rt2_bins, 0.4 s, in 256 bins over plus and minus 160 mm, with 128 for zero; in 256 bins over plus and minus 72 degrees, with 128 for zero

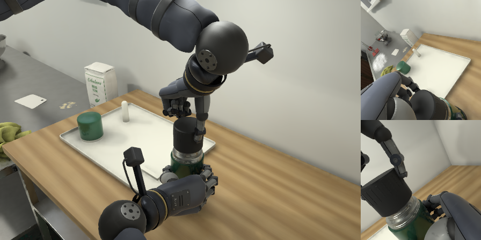R 511 19 104, 55 74 -39, 81 -58 5, 65, tips 21 9 125, 22 89 125, 5 88 125, -12 84 121, -28 84 109. L 518 25 216, 0 -1 -100, -14 -99 1, 37, tips 15 -12 124, 15 -83 125, 6 -45 63, -10 -43 56, -22 -42 50. Base. Camera 207 -353 533, 52 68 -52, 80 -60 2

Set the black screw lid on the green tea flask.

0 128 128 128 128 128 128 123 128 128 128 128 128 128 128 128 128 128 128 128 128 128 128 128 128 120 128 128 128 198 128 128 128 128 128 128 128 128 128 128 128 128 128 128 128 128 128 128
